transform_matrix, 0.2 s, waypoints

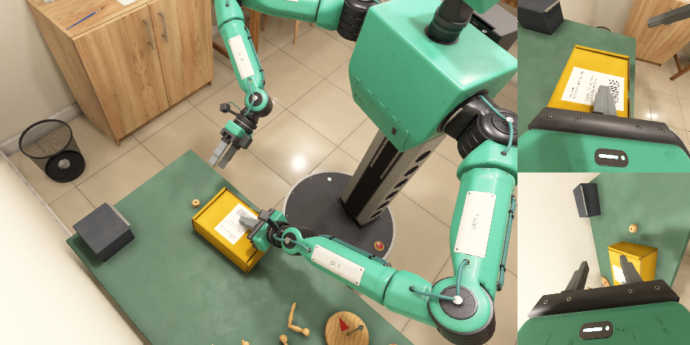R 584 -124 181, 79 32 -53, -49 -21 -85, 60. L 580 40 89, 34 -75 -57, -91 -41 0, 0. Base. Camera 810 404 1034, -31 -44 -84, -87 48 7
right matrix: 0.380 -0.489 0.785 0.584 -0.925 -0.208 0.318 -0.124 0.008 -0.847 -0.532 0.181; gripper: 0.060
left matrix: 0.231 -0.913 0.337 0.580 -0.519 -0.408 -0.751 0.040 0.823 -0.001 -0.568 0.089; gripper: 0.000
base: 0.000 0.000 0.000

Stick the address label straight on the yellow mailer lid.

right matrix: 0.378 -0.489 0.786 0.589 -0.926 -0.208 0.316 -0.133 0.009 -0.847 -0.532 0.186
left matrix: 0.232 -0.913 0.335 0.560 -0.519 -0.408 -0.751 0.032 0.823 0.000 -0.568 0.086
